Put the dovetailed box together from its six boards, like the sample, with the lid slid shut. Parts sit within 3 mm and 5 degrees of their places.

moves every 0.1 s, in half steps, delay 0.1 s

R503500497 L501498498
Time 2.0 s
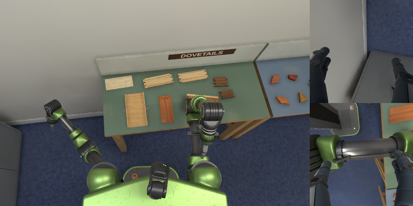C569 R563772307500600500498500600126t500425646i512574647m488574647e563795357 L333890372465588533496533406126t500575645i512426647m488426647e410857308

R503498497 L501496498
R503492497e500496500 L501490498e499492502
R501484498e498488499 L503482499e499484502
R501476498e498480499 L503474499e500474500
R502470496e500474500 L503466499e500466500
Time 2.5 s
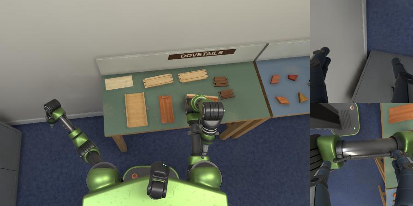C569 R563770307500600500498500600126t500425646i512574647m488574647e563794357 L333888372465588533496533406126t500575645i512426647m488426647e410856308

R503462497e500466500 L501460498e500460500
R503454497e500458500 L501452498e499454502
R503446499e500450500 L501444498e499450502
R503440499e500442500 L501436498e498448504
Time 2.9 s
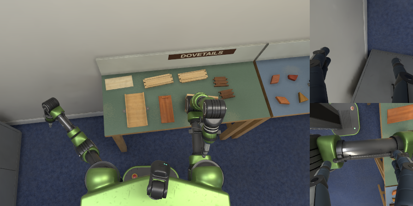C569 R563763307500600500498500600126t500425646i512574647m488574647e563788357 L333881372465588533496533406126t500575645i512426647m488426647e410849308

R502444496e500448500 L502440496e499450502
R502450496e500452500 L502448496e499450502
R503450497e500454500 L503450499e500450500
R503450497e500454500 L503448499e499448502
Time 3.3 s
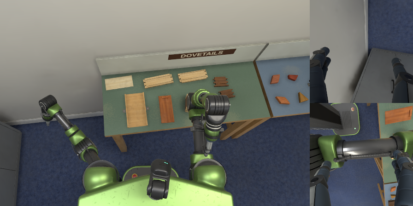C569 R562753307500600500498500600126t500425646i512574647m488574647e563777358 L333871372465588533496533406126t500575645i512426647m488426647e410840308

R503450497e500454500 L503446499e499448502
R503450497e500454500 L501446498e499448502
R503452499e500456500 L501450498e499450502
R501452498e500456500 L501452498e499450502
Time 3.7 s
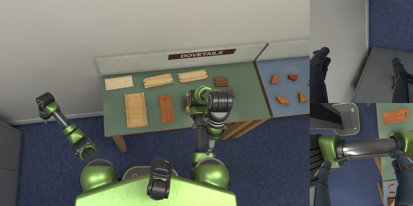C569 R563744307500600500498500600126t500425646i512574647m488574647e563768358 L333862372465588533496533406126t500575645i512426647m488426647e410831308

R502452496e500454500 L503450499e499450502
R502452496e500454500 L503448499e499450502
R503452497e500456500 L503448499e499450502
R503452497e500456500 L501450498e499450502
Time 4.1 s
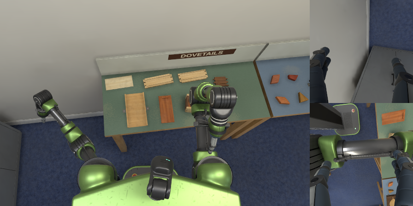C569 R562735307500600500498500600126t500425646i512574647m488574647e563760358 L333853372465588533496533406126t500575645i512426647m488426647e410822308

R503452497e500456500 L501450498e500450500
R503452497e500456500 L502450496e500450500
R503450497e500454500 L503446497e499450502
R503450497e500454500 L503446497e499450502
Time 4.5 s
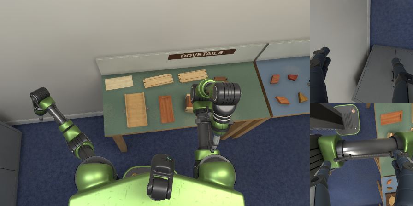C569 R563728307500600500498500600126t500425646i512574647m488574647e563751358 L333846372465588533496533406126t500575645i512426647m488426647e410814308

R503450497e500454500 L503448499e499450502
R503452499e500456500 L501450498e499450502
R501452498e498456499 L501450498e499450502
R502452496e498456499 L501450498e499450502
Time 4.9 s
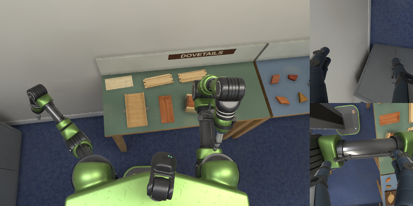C569 R563718307500600500498500600126t500425646i512574647m488574647e563742358 L333836372465588533496533406126t500575645i512426647m488426647e410805308

R502454496e500456500 L503452499e501450503
R503452497e500454500 L503450499e499450502
R503452497e500456500 L503450497e501450503
R503450497e500454500 L503448497e499450502
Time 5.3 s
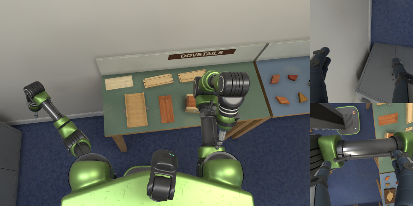C569 R562709307500600500498500600126t500425646i512574647m488574647e563734358 L333827372465588533496533406126t500575645i512426647m488426647e410796308

R503452497e500456500 L502450496e499450502
R503452497e500456500 L501450498e499450502
R503452497e500458500 L501450498e499450502
R503450497e500454500 L503448499e499450502
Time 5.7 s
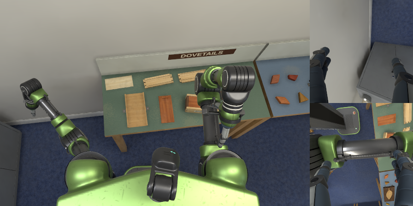C569 R563701307500600500498500600126t500425646i512574647m488574647e563725358 L333819372465588533496533406126t500575645i512426647m488426647e410788308

R503452497e500456500 L503450499e499450502
R503452497e500456500 L503450497e499450502
R503452497e500456500 L503448497e499450502
R502452496e500456500 L502448496e499450502
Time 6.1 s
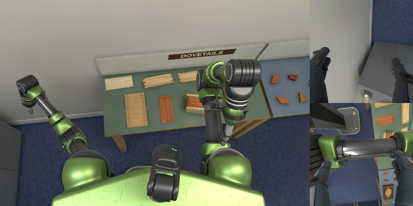C569 R563693307500600500498500600126t500425646i512574647m488574647e563716358 L333811372465588533496533406126t500575645i512426647m488426647e410779308

R502452496e500456500 L501450498e499450502
R502454496e500458500 L501450498e499450502
R503456497e500462500 L503454499e501450503
R503464497e501468498 L503460497e502452501
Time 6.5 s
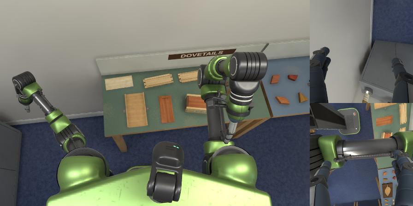C569 R562683307500600500498500600126t500425646i512574647m488574647e563707358 L333801372465588533496533406126t500575645i512426647m488426647e410770308

R503472497e501476498 L503470497e502460501
R503480497 L503478497e502472501
R503488497
L501492498
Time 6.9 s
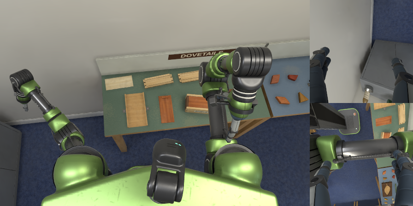C569 R563679307500600500498500600126t500425646i512574647m488574647e563702357 L333797372465588533496533406126t500575645i512426647m488426647e410763308

hold
hold
hold
R497498497496500505500t500505500i500495500m500495500 L510500496501502498500
R489498500489500511500t500512500i500488500m500488500 L518506494503506497500
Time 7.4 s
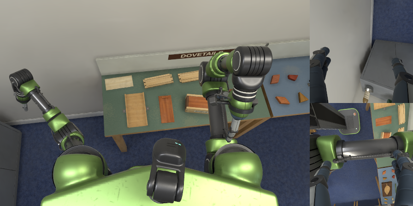C569 R562678307500600500498500600126t500425646i512574647m488574647e563702357 L333796372465588533496533406126t500575645i512426647m488426647e410763308

R473498512475500518500 L533514490505512493500
R457496530463500526500t500511499i500490499m500490499 L545522486507516490500
R435498551448500536500t500511499i500489499m500489499 L564532482509522484500
R418502570437502545500t500511500i500489500m500489500 L576536480512528481500
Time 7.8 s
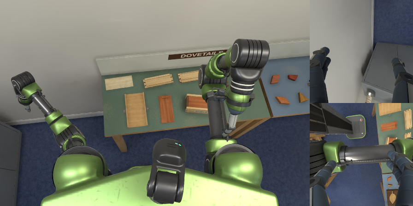C569 R559678308493599490498510600109t500436646i512562647m488562647e563708357 L337798371469588536492535407126t500575645i512426647m488426647e412766305

R404512588430506553500t500509501i500493501m500493501 L584534477514530478500
R396522602426510556500t500503500i500497500m500497500 L586530476516532478500
R391538608424514557500t500509500i500493500m500493500 L591528475516534477500
R387550613426518558500t500519499i500485500m500485500 L595526475516536477500
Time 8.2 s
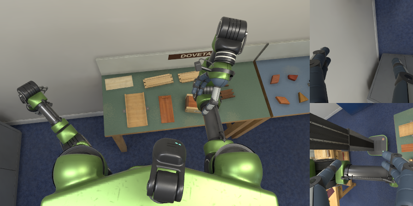C569 R543679321467582454492546588086t500448646i512551647m488551647e560729350 L350805368486588546482543412126t500575645i512426647m488426647e419773296

R384564610428522557500t500499500i500500499m500500499 L598524474516538477500
R381574606430526553500i500504500m500504500 L600522473518538477500
R382584600431530551500 L600522473519538475500
R380588593433534550500i500504500m500504500 L600520473519536475500
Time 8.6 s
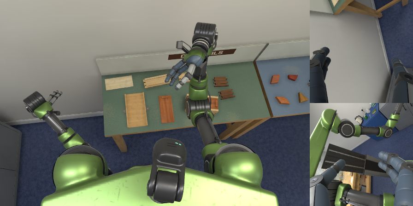C569 R519688343437531429476579557076t500453646i512546647m488546647e555751337 L370810364513582556469557424126t500575645i512426647m488426647e427779287

R378588587434540548500 L600516473519536475500
R376586587432544543500 L600514475521536476500
R378582587430550538500 L600514475521536476500
R381578591430556531500 L602512476523536477500
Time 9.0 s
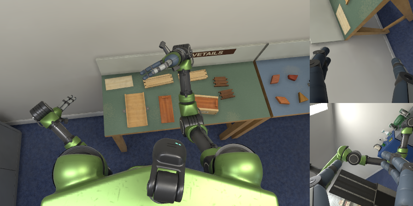C569 R497703360420482442460587528084t500449646i512550647m488550647e550766321 L389814359537571560463570440126t500575645i512426647m488426647e434783278

R385574597428560522500 L602510476522536479500
R390572601427560513500 L602508476522536479500
R394578603426558501500 L602506476522536479500
R398584602426556490500 L602504476524534480500
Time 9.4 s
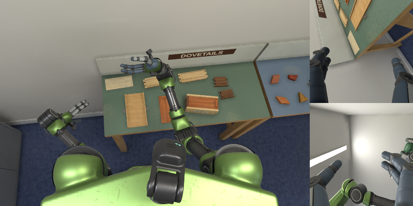C569 R475716379413452487451587505084t500449646i512550647m488550647e546774307 L407816355559557557462582458126t500575645i512426647m488426647e442785271

R402596593425550477500 L599500477524534480500
R408606585427544467500 L594496477524532480500
R415620568429534457500 L594490479523530482500
R423630554432528450500 L591488480523528482500
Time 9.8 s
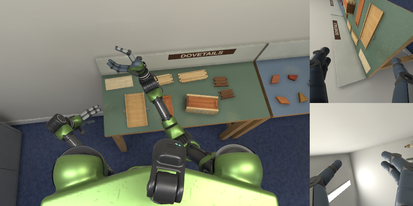C569 R457733397412466534458588479084t500449646i512550647m488550647e541777300 L425816351577540550466592479126t500575645i512426647m488426647e448786265

R436640534434522441500 L582484480520526484500
R451648518437518434500 L568484483517522485500
R471654501439512429500 L549486488513516490500
R494660489442508428500 L534488492509510493500
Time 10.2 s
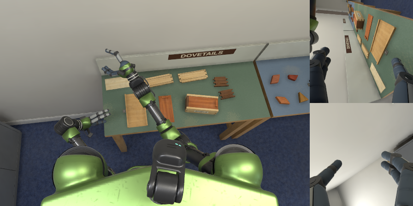C569 R445760406415514551482583448084t500449646i512550647m488550647e538777298 L440813348588526540473596496126t500575645i512426647m488426647e453786261

R523660477445506425500
R548656468446506423500 L508496497
R574646459448506424500
R596634454448506424500
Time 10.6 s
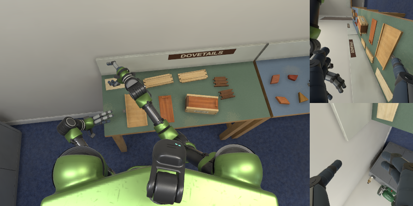C569 R447790403436566540513561422084t500449646i512550647m488550647e536776298 L444812347590522537476597501126t500575645i512426647m488426647e454786259

R612618450451508427500
R619600450453508432500
R613576454460510442500
R600554460467510454500
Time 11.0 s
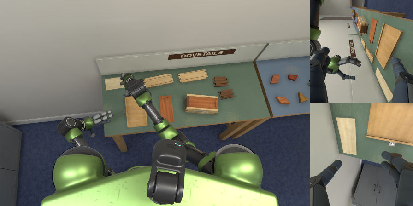C569 R466814394475595517529524408084t500449646i512550647m488550647e536775299 L444812347590522537476597501126t500575645i512426647m488426647e454786259

R573534470477508466500
R550520480485504479500
R526508489492502488500
hold
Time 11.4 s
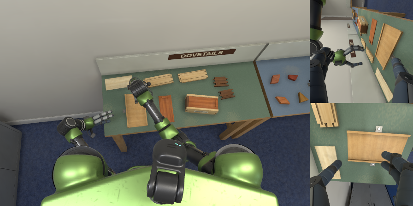C569 R481822388498600501528502404084t500449646i512550647m488550647e536775300 L444812347590522537476597501126t500575645i512426647m488426647e454786259

hold
hold
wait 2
R502498496 L503498497
R504496495 L504496495
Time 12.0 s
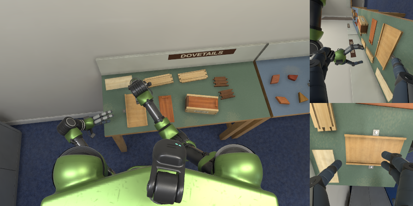C569 R482822388500600500527500404084t500449646i512550647m488550647e536775300 L444812347590522537476597501126t500575645i512426647m488426647e454786259

hold
R503498497
hold
hold
R501498498 B501498500
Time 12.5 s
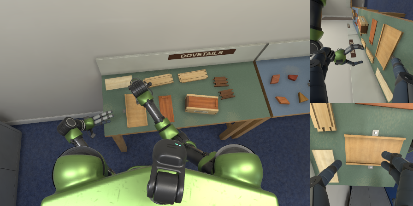C569 R482822387500600500527500404084t500449646i512550647m488550647e537775300 L444812346590522537476597501126t500575645i512426647m488426647e454786259

B503493498
B506485496
B510476494
L511498500 B513468492
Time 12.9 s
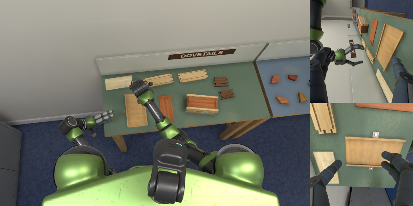C569 R484822388501600500527500404084t500449646i512550647m488550647e540775301 L446812347590521537477597501126t500575645i512426647m488426647e457786261

B516461490
B518454488
B520448487
B522444486
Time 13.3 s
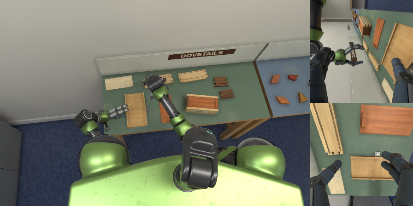C569 R506822396500600500524500403084t500449646i512550647m488550647e558775307 L467812357591522534476597501126t500575645i512426647m488426647e474786269

B524441485
B525437484
B525435483
B526434483
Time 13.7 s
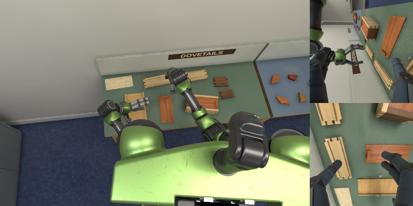C569 R538822406500600500520500402084t500449646i512550647m488550647e586775315 L498812368593522530476597502126t500575645i512426647m488426647e500786281

B526435483
B525436484
B524438484
B523441485
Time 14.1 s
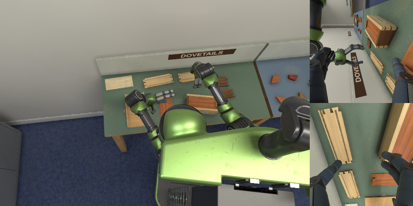C569 R575822416500600500515500401084t500449646i512550647m488550647e617775322 L532812380594522525476597504126t500575645i512426647m488426647e530786292

B522446486
B519452487
B517457489
B514464491
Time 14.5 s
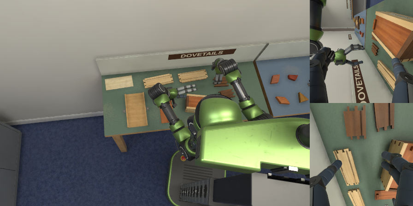C569 R606822423500600500511500401084t500449646i512550647m488550647e644775327 L562812389595522521476597505126t500575645i512426647m488426647e556786301

B512471493
B509480494
B505488497
B502495499
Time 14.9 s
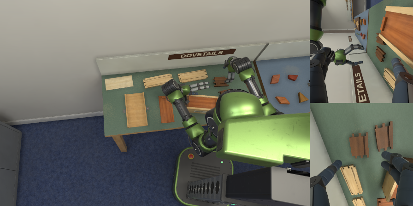C569 R623822426500600500508500400084t500449646i512550647m488550647e659775329 L579811393596522519477597505126t500575645i512426647m488426647e570786305

hold
hold
hold
hold
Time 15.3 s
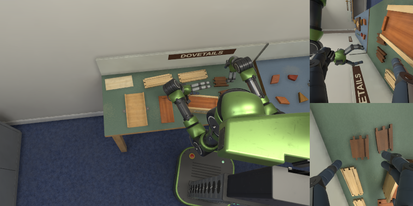C569 R624822426500600500508500400084t500449646i512550647m488550647e660775329 L579812393596522519477597505126t500575645i512426647m488426647e571786306

hold
hold
hold
hold
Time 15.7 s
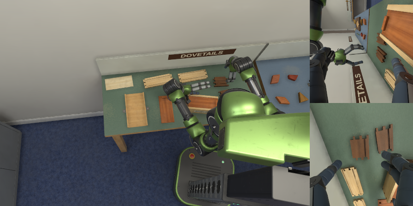C569 R624822426500600500508500400084t500449646i512550647m488550647e660775330 L580812393596522519477597505126t500575645i512426647m488426647e571786306

R502508496
R502520496
R504538495
R505550493
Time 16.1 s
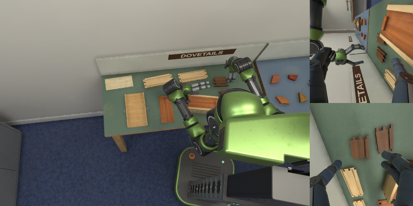C569 R624824426500600500508500400084t500449646i512550647m488550647e660775329 L579812393596522519477597505126t500575645i512426647m488426647e571786306

R506560492
R504560491
R503550493502502501500
R503536493
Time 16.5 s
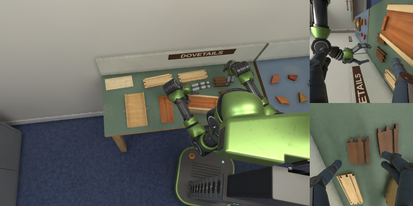C569 R625834425500600500508500400084t500449646i512550647m488550647e661776328 L579812393596522519477597505126t500575645i512426647m488426647e571786306

R502520494
R502508496500500500500
hold
hold
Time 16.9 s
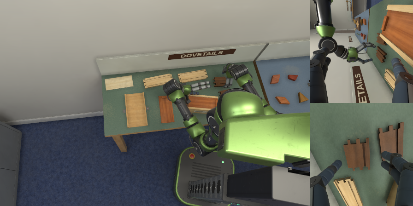C569 R625839424500600500507500400084t500449646i512550647m488550647e661776328 L579812393596522519477597505126t500575645i512426647m488426647e571786306

R504508502
R507522505
R509540508
R509552510
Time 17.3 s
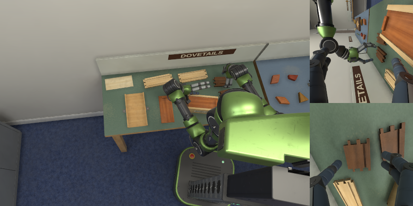C569 R625840425500600500507500400084t500449646i512550647m488550647e661776328 L579812393596522519477597505126t500575645i512426647m488426647e571786306

R508546508
R505532504
R503516499
hold
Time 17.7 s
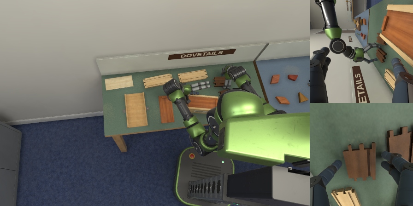C569 R626849427500600500507500400084t500449646i512550647m488550647e660774331 L579812393596522519477597505126t500575645i512426647m488426647e571786306

hold
hold
R503500499
R503504499
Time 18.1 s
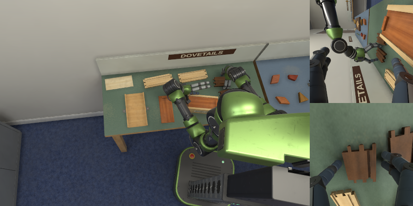C569 R626849427500600500507500400084t500449646i512550647m488550647e660774331 L579812393596522519477597505126t500575645i512426647m488426647e571786306

R503508499
R502510496
R502510496
R501498498
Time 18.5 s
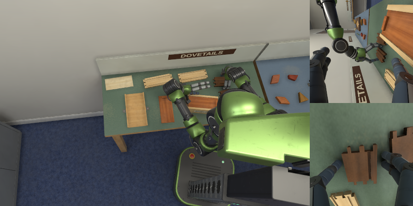C569 R627851427500600500507500400084t500449646i512550647m488550646e660774332 L579812393596522519477597505126t500575645i512426647m488426647e571786306

hold
hold
hold
R502498496
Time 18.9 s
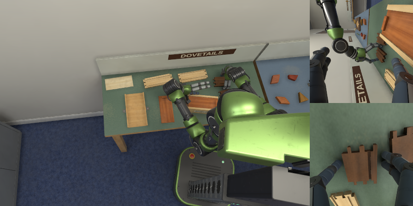C569 R626851427500600500507500400084t500449646i512550646m488550646e660774332 L579812393596522519477597505126t500575645i512426647m488426647e571786306

hold
Rt500502500i500497500m500497500
Rt500510500i500489500m500489500
Rt500512500i500488500m500488500
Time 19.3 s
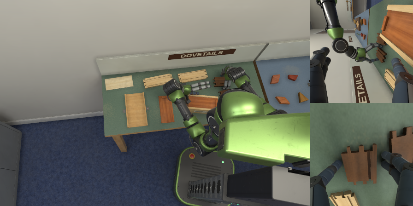C569 R626851427500600500507500400082t500450646i512549646m488549646e660774332 L579812393596522519477597505126t500575645i512426647m488426647e571786306

Rt500511500i500488500m500488500
Rt500505499i500496500m500495500
Rt500517497i500487499m500488499
Rt500530493i500477496m500478496
